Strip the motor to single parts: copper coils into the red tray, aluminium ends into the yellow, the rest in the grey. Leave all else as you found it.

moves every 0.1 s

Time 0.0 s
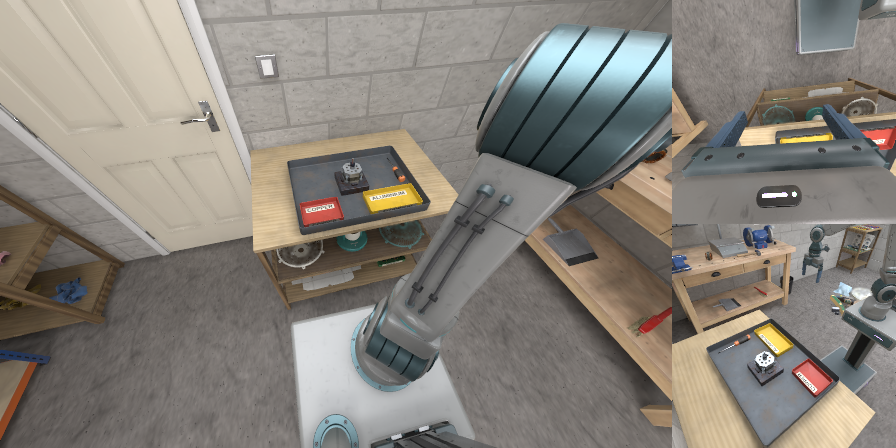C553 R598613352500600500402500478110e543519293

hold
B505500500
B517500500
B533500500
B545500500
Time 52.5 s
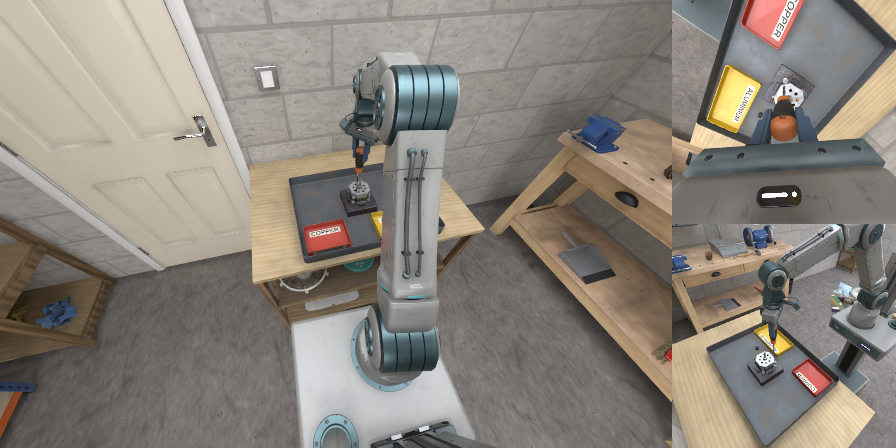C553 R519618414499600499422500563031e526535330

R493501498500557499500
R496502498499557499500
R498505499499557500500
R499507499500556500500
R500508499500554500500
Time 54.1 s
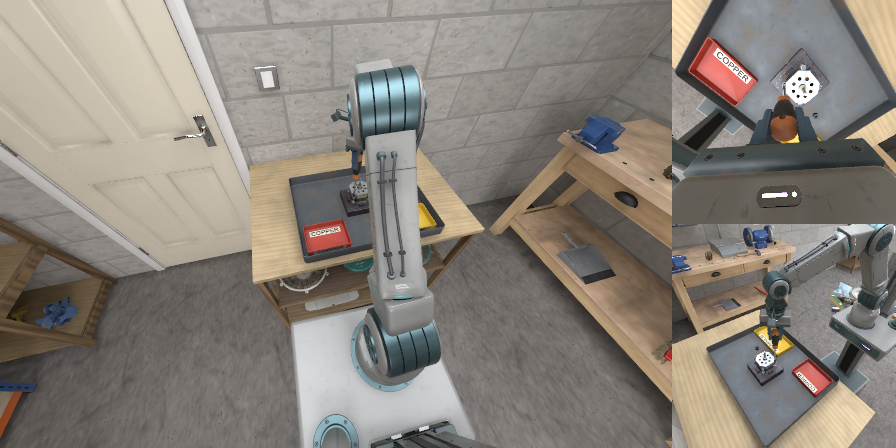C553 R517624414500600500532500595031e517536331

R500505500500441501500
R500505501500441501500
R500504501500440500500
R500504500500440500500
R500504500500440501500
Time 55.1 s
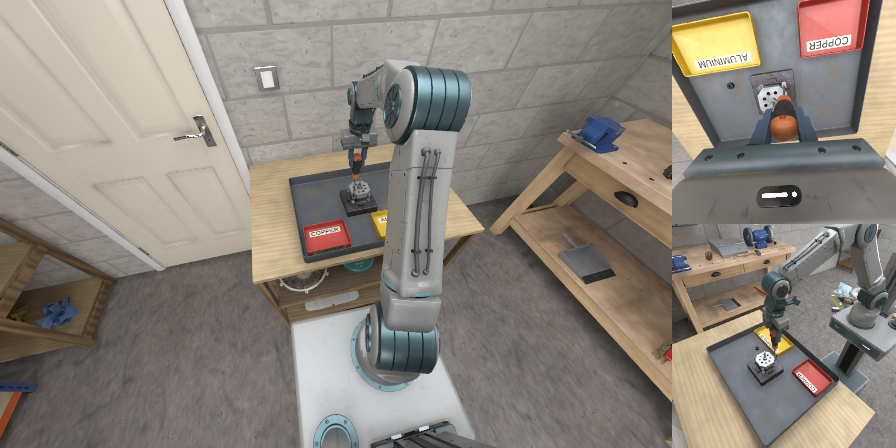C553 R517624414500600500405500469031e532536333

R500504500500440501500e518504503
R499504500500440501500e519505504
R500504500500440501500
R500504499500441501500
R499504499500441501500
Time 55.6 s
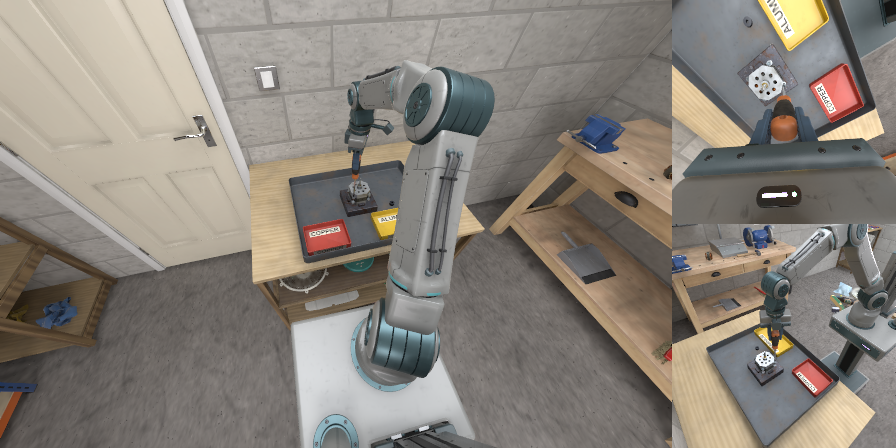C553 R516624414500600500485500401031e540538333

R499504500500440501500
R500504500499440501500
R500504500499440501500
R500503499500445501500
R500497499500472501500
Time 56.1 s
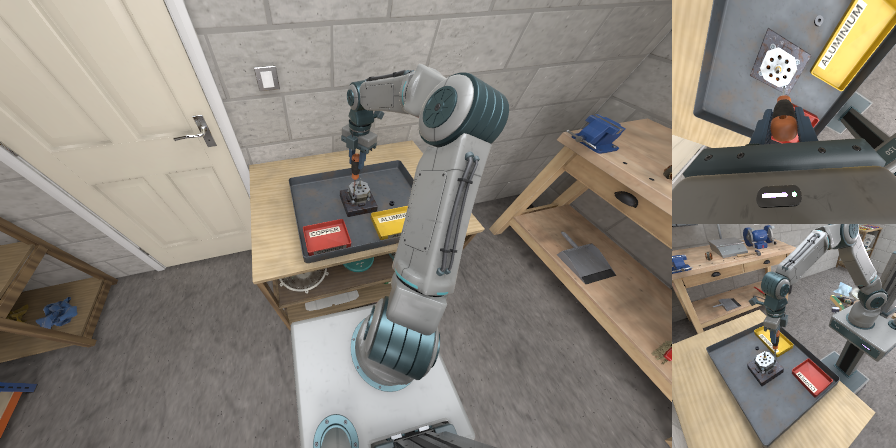C553 R516624414500600500580500440031e547541335

R500491500499504501500
R499491500499533500500
R500496500499551499500
R500498500500558499500
R500499500500559499500e488495497
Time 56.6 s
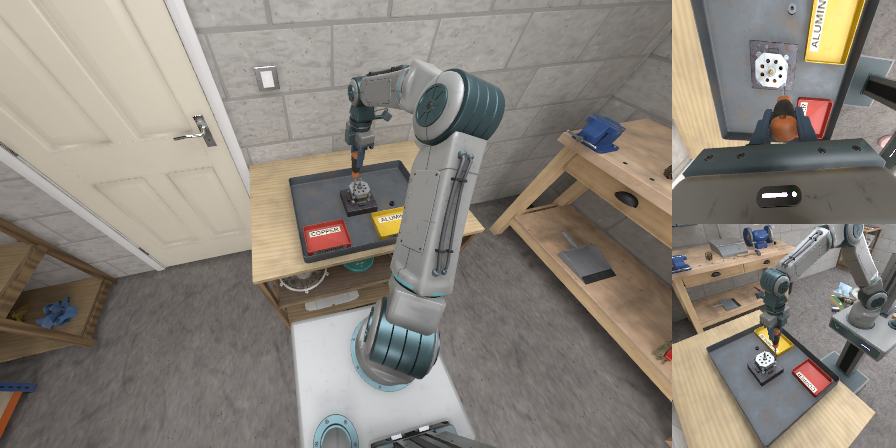C553 R516622413499600499531499405031e543538333

R500499500500559500500
R500500500499559500500
R500500500499559500500
R500500500499559499500
R501499500500559499500
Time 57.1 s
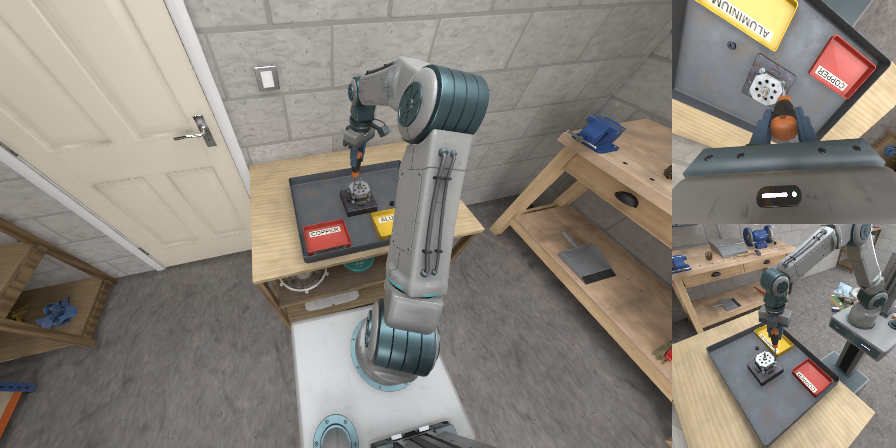C553 R516622413499600499428499431031e535536332

R500499500500559499500
R500500500499560500500
R500500500499560500500
R501500500500559500500
R500499500500559499500
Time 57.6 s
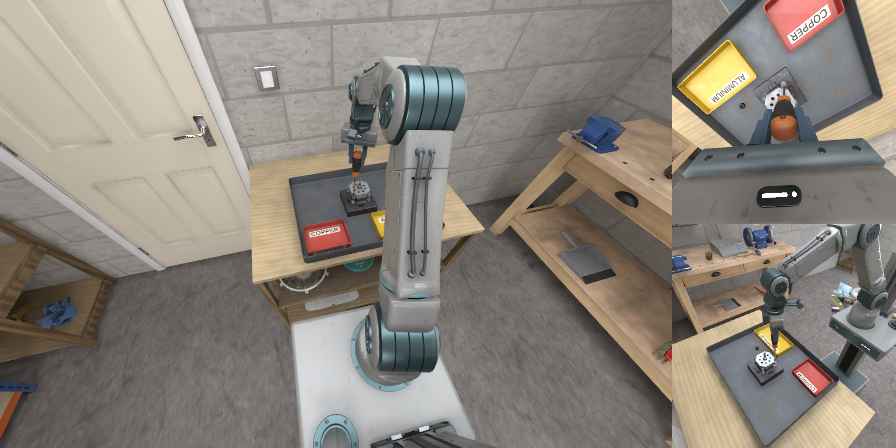C553 R517622413499600499406499535031e528535331

R500499500499559499500
R500500500499559500500
R500500500500560500500
R500500499500560499500e490500499
R500500499500559499500
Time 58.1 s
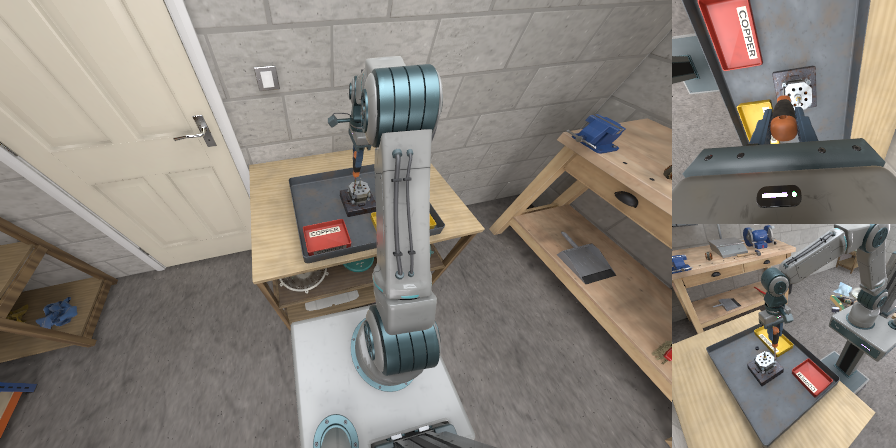C553 R516622413499600499480501598031e521535331

R500500500500557500500
R500500500500547500500
R500502500499535500500
R501507500500519500500
R500510500500506500500
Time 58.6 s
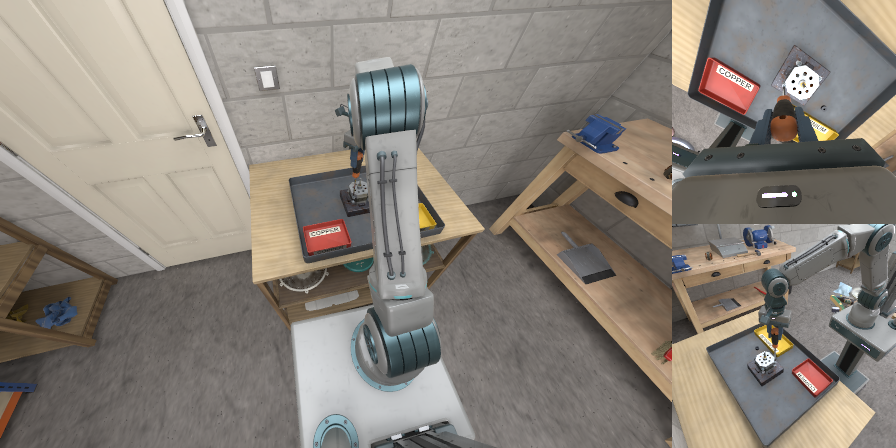C553 R517623413499600499562501578031e516536330

R500507499
R500503500
hold
hold
R500503500500475500500
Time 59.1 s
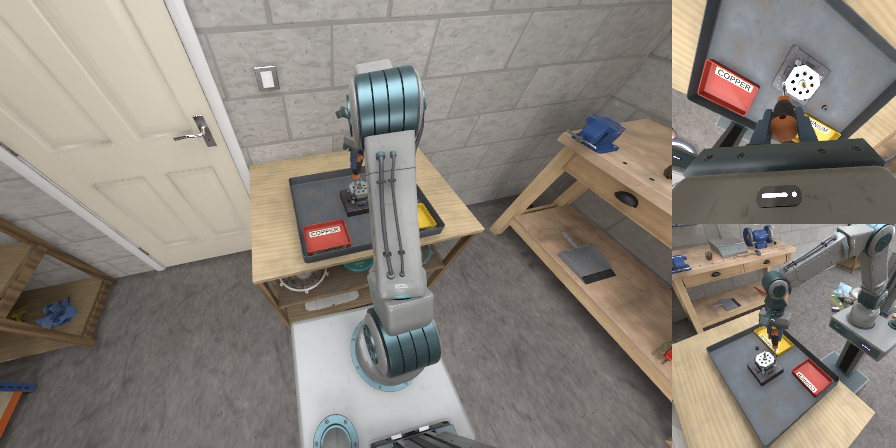C553 R517624414499600499563501578031e516536331

R500503500500451500500
R500503500500442500500
R500503500500441501500
R500503500500440501500
R500503500500440501500
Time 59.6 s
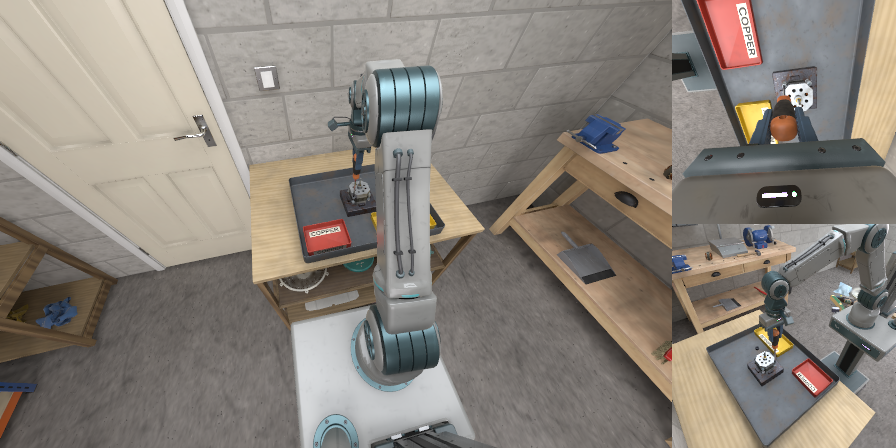C553 R516624414500600499467501595031e522536332

R500504500501440501500
R500504500501440501500
R500504500500440501500
R499504500500440501500e517502503
R499504500500440501500e518502503
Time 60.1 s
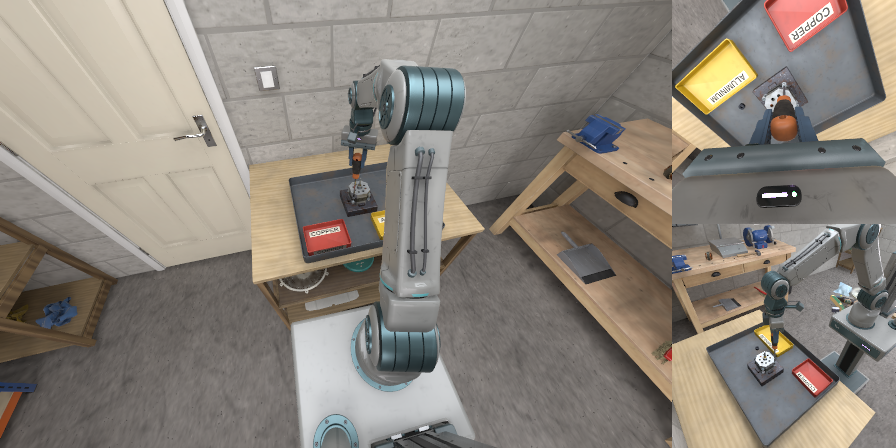C553 R517624414500600500401500513031e530536332

R500504500500440501500e516503503
R500504500500440501500e516504503
R499504500500441501500
R499504500500441501500
R499504500500440501500
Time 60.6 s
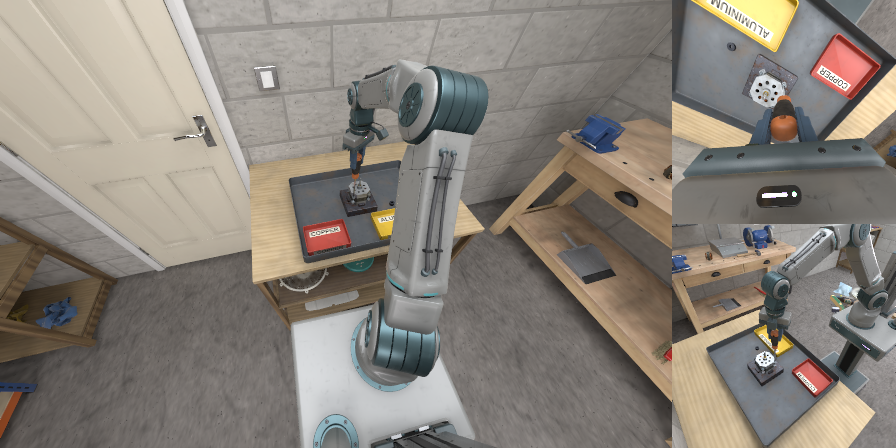C553 R516624414500600500444500417031e537537333

R499504499500440501500
R500504499500440501500
R500504500499440501500
R500504500499440501500
R500504499499440501500
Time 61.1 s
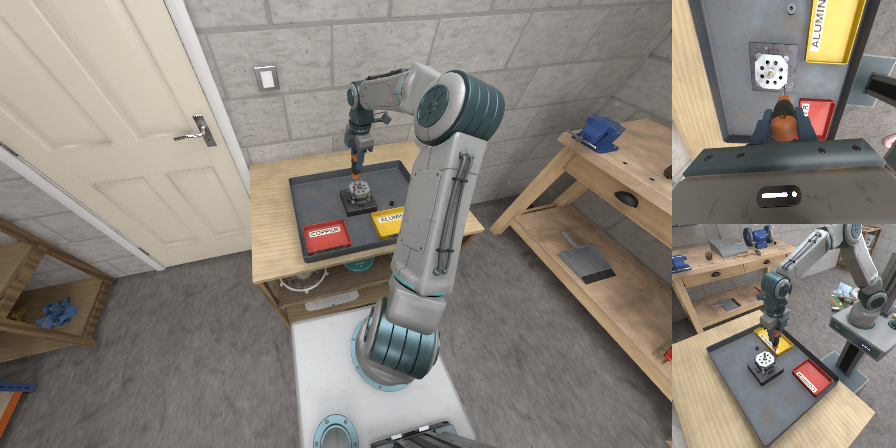C553 R516624414500600500539500408031e545540335

R500503499500446501500
R500497499499473501500
R500491500499504501500e502500499
R499491499499532500500e495496497
R500496499499550499500
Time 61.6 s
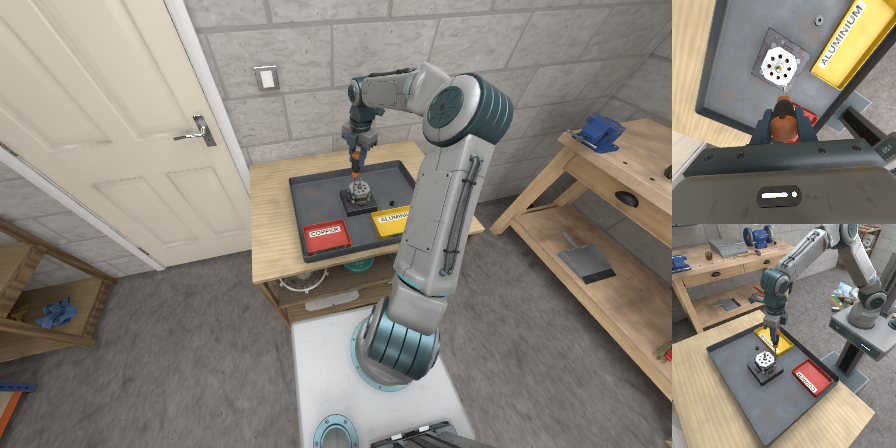C553 R516622413499600499575500434031e548540334

R500499501499558499500
R500499501500559499500
R500499500500559499500
R500499500500559499500
R501500500500559500500
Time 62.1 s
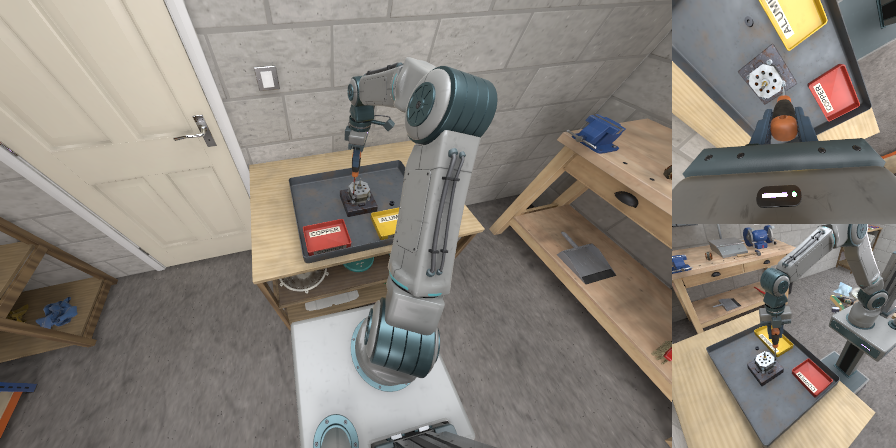C553 R516621414500600499465499406031e539537333

R501500500500559500500
R500499500499560500500
R499500500499560499500
R500500500499559499500
R501500499500559500500
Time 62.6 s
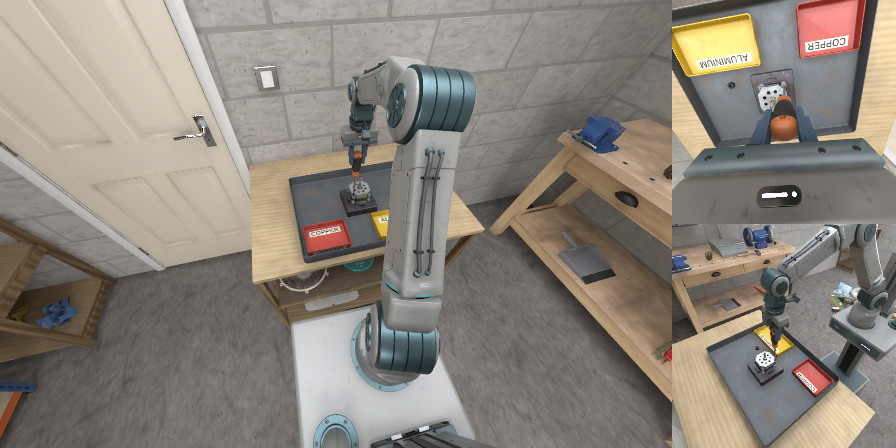C553 R516622413499600499400499491031e531536332

R501499499500559500500e491498498
R500499500499559500500
R500500500499560499500
R499500500500560499500
R499500500500559499500
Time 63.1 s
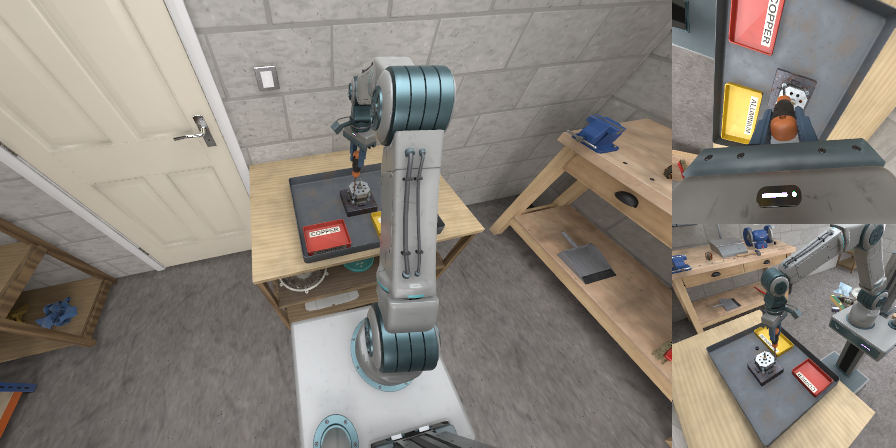C553 R516622413499600499449500586031e524535331

R500500500500559500500
R501500500500559500500
R500499500500557500500
R500501499499548500500
R500503500499535500500
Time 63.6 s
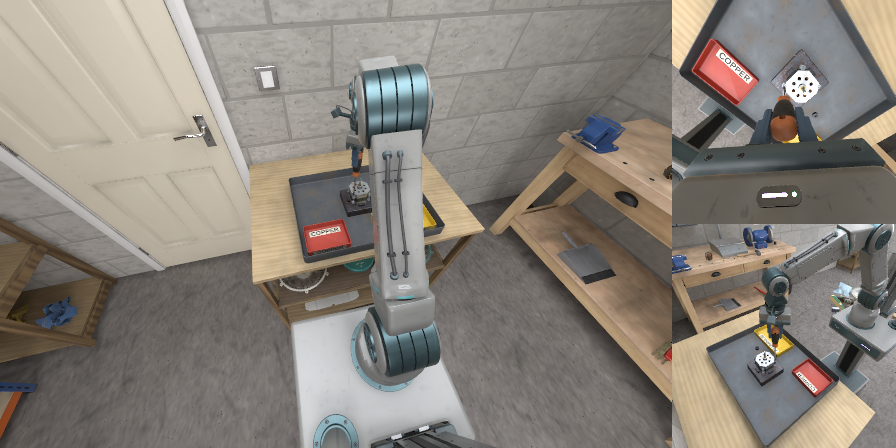C553 R516622413499600499549501587031e518536330

R501506500500519499500
R500509500
R500507500
R500503500
hold
R500503500500500500500
hold
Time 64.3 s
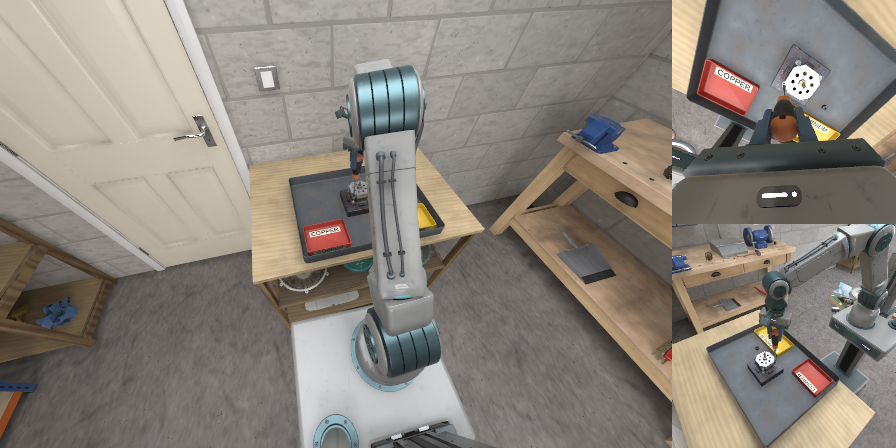C553 R516624414500600500563501578031e516536331

hold
R500503500500475500500
R500503500500450501500
R501503500500441501500
R500503500500441501500e518500502
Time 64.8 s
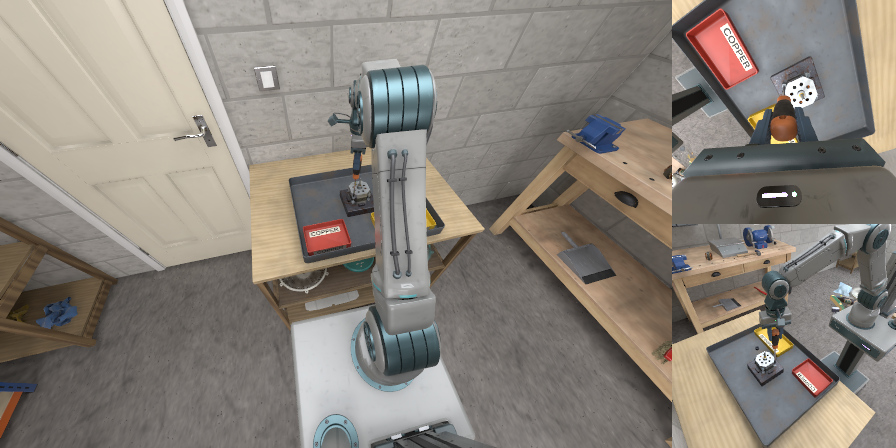C553 R516624414499600500500500600031e520536331

R500503500500441500500
R500504500500440501500
R500504500500440501500
R500504500500440501500
R500504500500440501500
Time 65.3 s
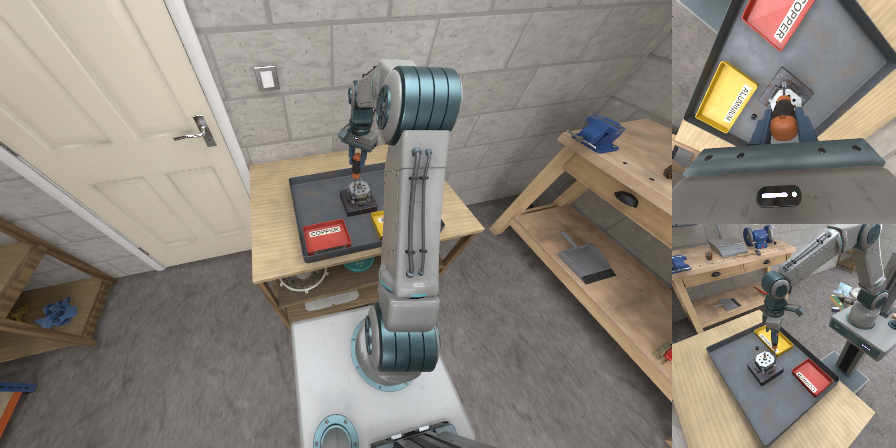C553 R517624414500600500410500544031e528536332

R500504500500440501500
R500504500500440501500
R500504500500440501500
R499504500500441501500
R499504500500441501500
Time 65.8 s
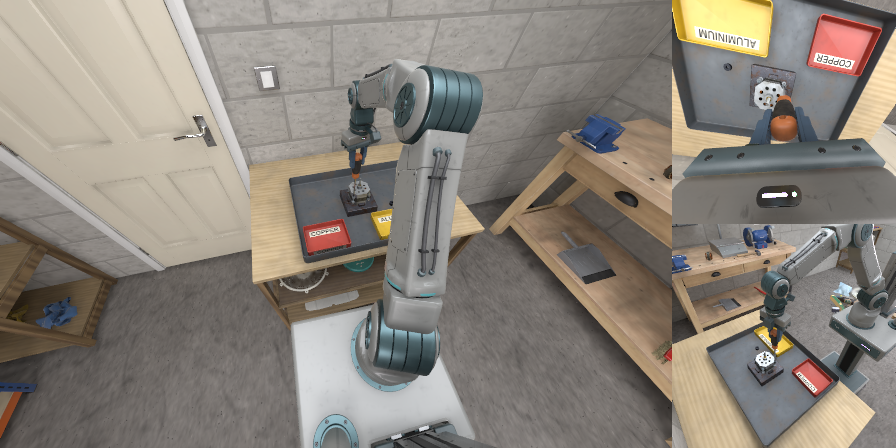C553 R516624414500600500420500440031e534537333

R499504500500440501500e518505504
R500504499500440501500e520505504
R500504499500440501500
R500504500500440501500
R499504500500440501500
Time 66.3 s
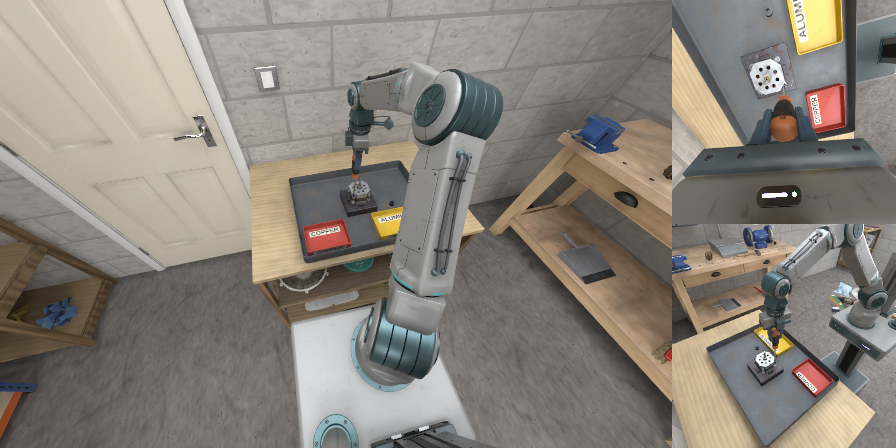C553 R517624414500600500518500402031e543539334

R500504500500440501500
R500504499500440501500
R500503500500446501500
R500497500499473501500
R500492500499504501500
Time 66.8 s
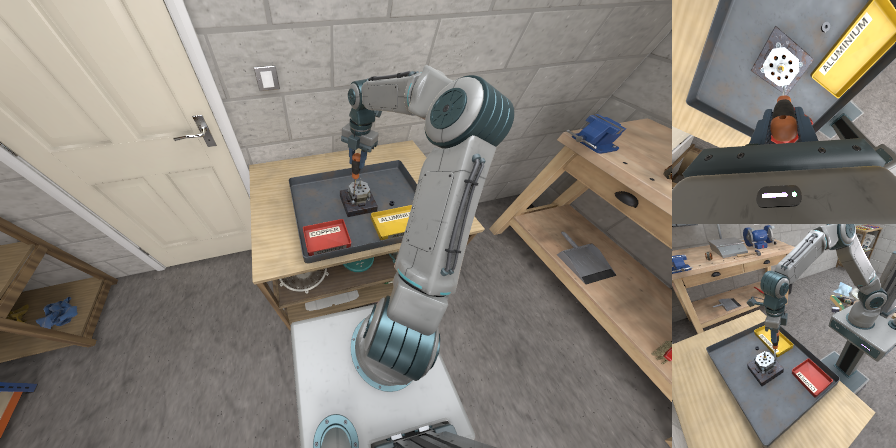C553 R517623413499600499581500442031e550542335

R499491499499532500500
R500495499500550499500
R500499500500558499500
R500499501499559499500e487496498
R500499500499559499500
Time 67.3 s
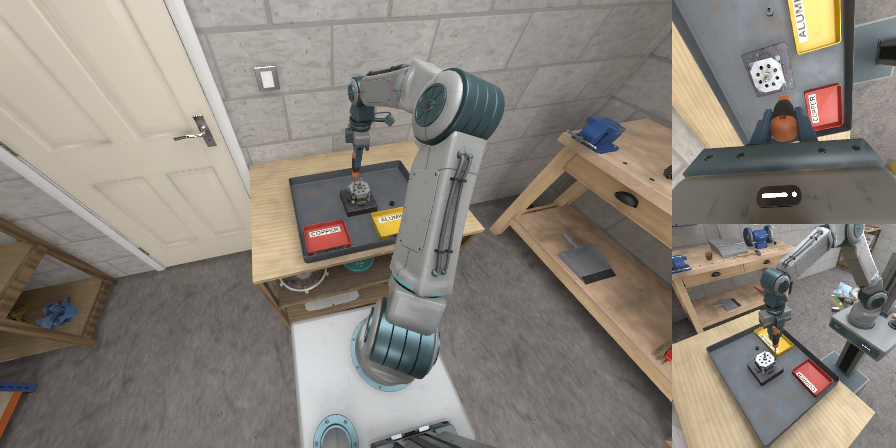C553 R516621413499600499498499400031e543539333

R501500500499559499500
R500499500500559500500
R500500500500559500500
R500500500499560499500
R500500500499560499500
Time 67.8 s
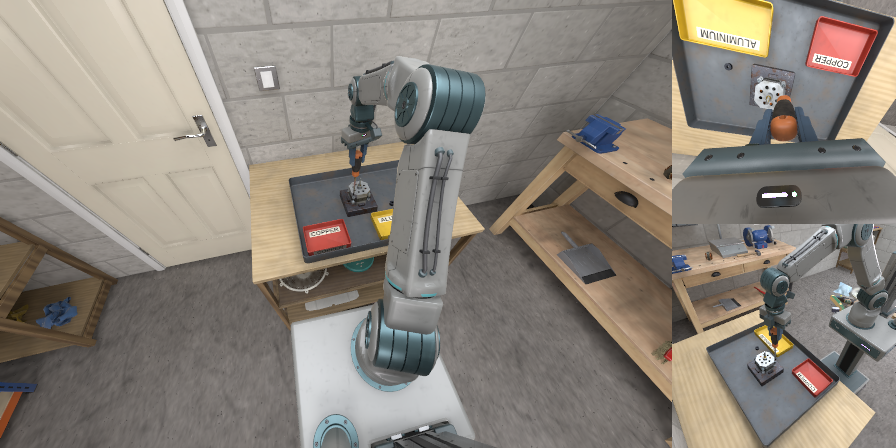C553 R516621413499600499414499449031e535536332

R500500500500559499500
R501499499500559500500
R500499499500559500500
R500500500499559500500e490499499
R500500500499559499500
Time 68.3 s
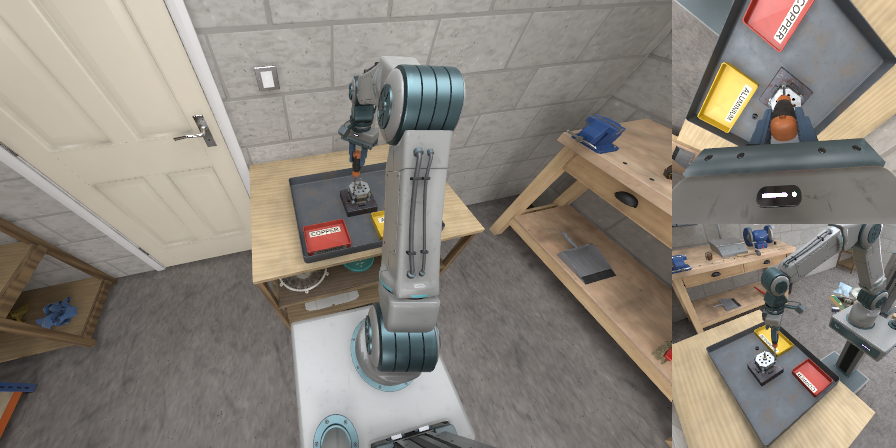C553 R517622413499600499423500564031e528535331

R500500500500560499500
R499499500500560500500
R500500500500559500500
R501500500499559499500
R500500500499557499500
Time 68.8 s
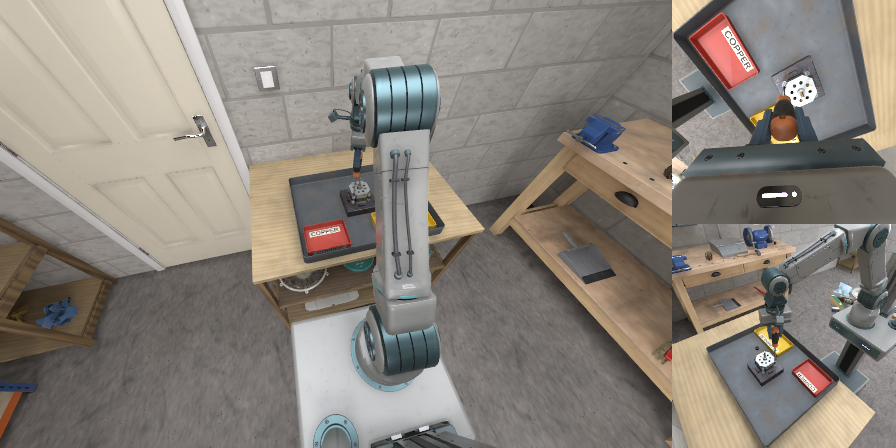C553 R517622413499600499524501597031e520535330

R499500500500547500500
R500502500500535500500
R500506500500519500500
R500510500
R500508499500501500500
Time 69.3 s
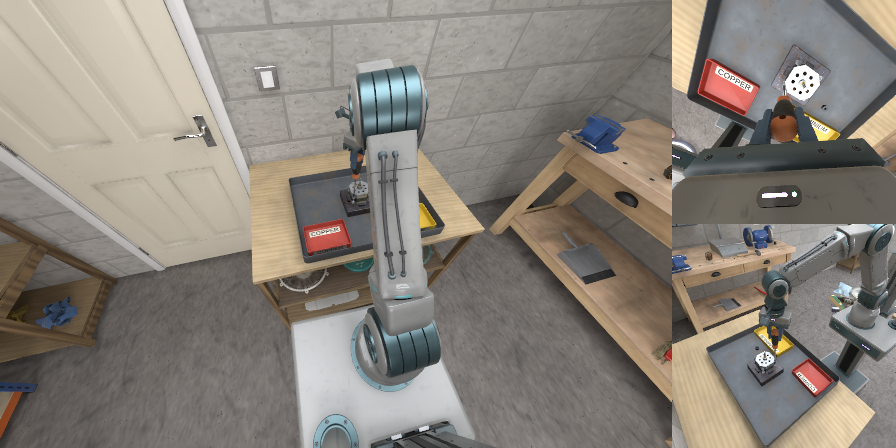C553 R516624413499600499563501578031e517536331

hold
hold
hold
R500503500500475500500e509501502
R500503500500450500500
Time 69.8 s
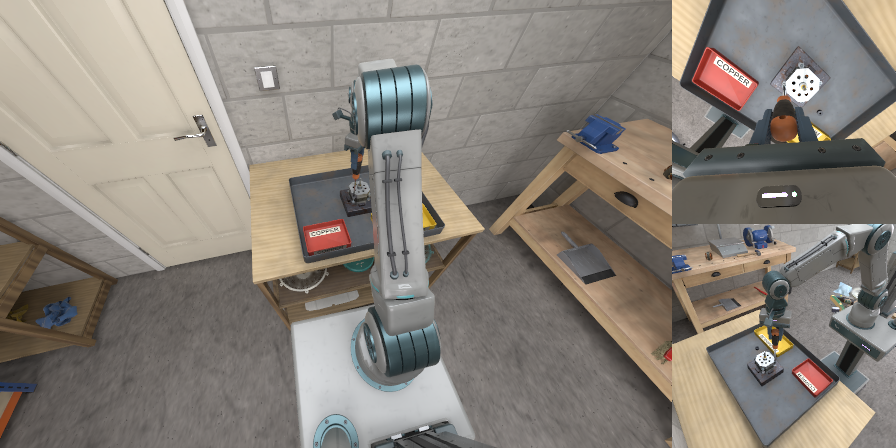C553 R516624413500600500542500591031e518536331

R501503500500441501500
R501503500500441501500
R500504500500441500500
R500504500500440500500
R500504500500440501500
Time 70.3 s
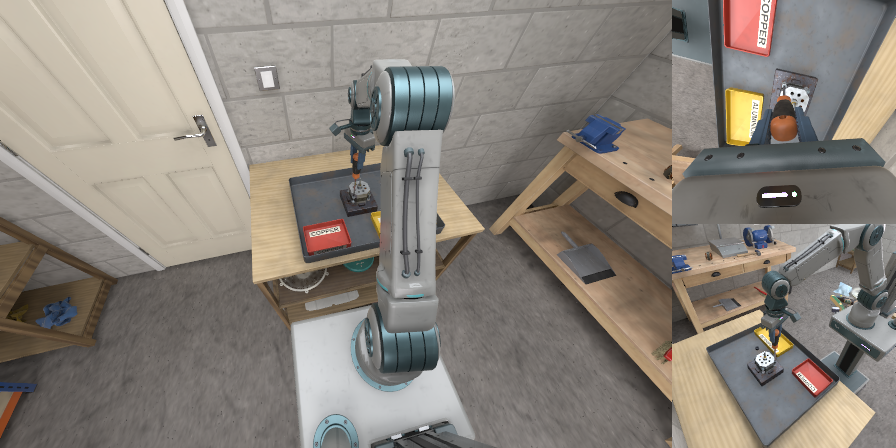C553 R517624413500600500438500579031e525536332

R501504500500440501500
R500504500500440501500
R500504500500440501500e518502503
R500504500500440501500e518503503
R500504500500441501500e517503503
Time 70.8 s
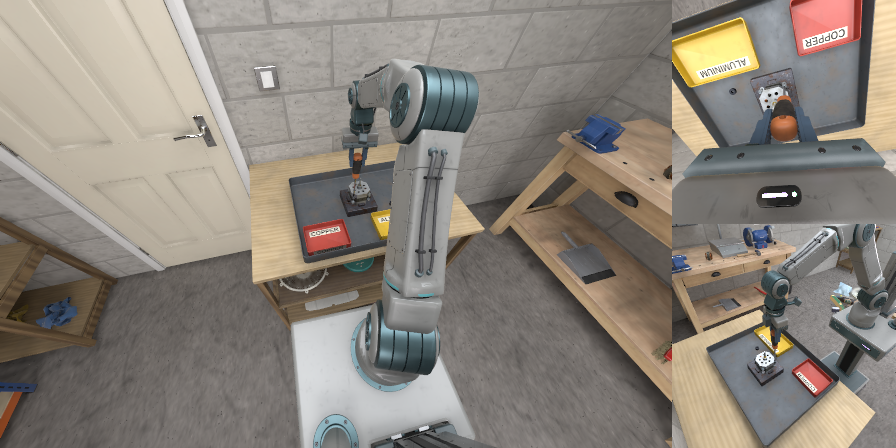C553 R517624414499600500402499480031e533536332

R500504500500441501500
R500504500500440501500
R500504500500440501500
R500504500500440501500
R500504500500440501500
